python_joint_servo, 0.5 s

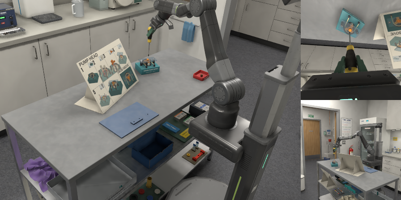R joints 11 45 51 17 57 -34, 770 -142 267, 50 15 -85, -30 95 -1, 33. Torso joints 522. Base. Camera -496 1096 901, 59 -60 -54, -68 -73 6
arm.servo_j([0.185, 0.780, 0.892, 0.292, 0.989, -0.589])
arm.gripper.move(0.033)
torso.move(0.522)
base.move(0.000, 0.000, 0.000)

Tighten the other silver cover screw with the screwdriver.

arm.servo_j([0.321, 0.889, 0.665, 0.497, 1.340, -1.148])
arm.gripper.move(0.023)
